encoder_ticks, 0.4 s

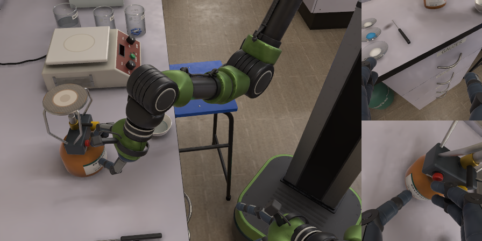R joints 7 25 95 0 -93 96, 668 -387 99, 21 -68 -71, -46 -71 54, 28, tips 0 -23 146, 12 22 147, -12 22 147. L joints -9 27 75 59 -112 12, 620 -56 59, 29 -80 -53, -96 -21 -21, 126, tips 0 75 145, 12 -74 147, -12 -74 147. Torso joints 636. Camera 919 51 724, -52 -42 -74, -64 77 1
2131,2338,3128,2043,990,3137,28,0,-23,146,12,22,147,-12,22,147,1949,2354,2900,2724,774,2188,126,0,75,145,12,-74,147,-12,-74,147,636

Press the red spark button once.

2132,2339,3125,2044,991,3135,28,0,-23,146,12,21,147,-12,22,147,1948,2354,2899,2724,774,2188,126,0,75,145,12,-74,147,-12,-74,147,636
